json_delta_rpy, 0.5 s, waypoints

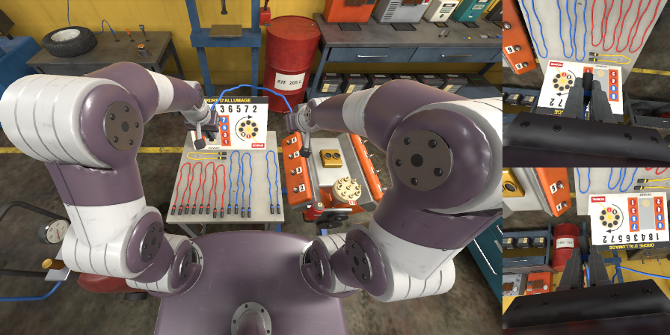R 472 -139 1289, 63 8 -77, -17 98 -4, 14. L 467 142 1250, 33 -4 -94, 11 99 -1, 15. Base. Head 0 57. Camera 11 0 1744, 54 0 -84, 0 -100 0

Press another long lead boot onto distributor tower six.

{"right": {"position": {"x": -1.7, "y": -10.3, "z": -24.5}, "rotation": {"roll": 2.0, "pitch": 3.0, "yaw": -4.1}, "grip": 0.00}, "left": {"position": {"x": 1.7, "y": 5.5, "z": 14.5}, "rotation": {"roll": 0.5, "pitch": 2.1, "yaw": 0.5}, "grip": 0.00}, "base": {"forward": 0.0, "left": 0.1, "turn_left": 0.0}}
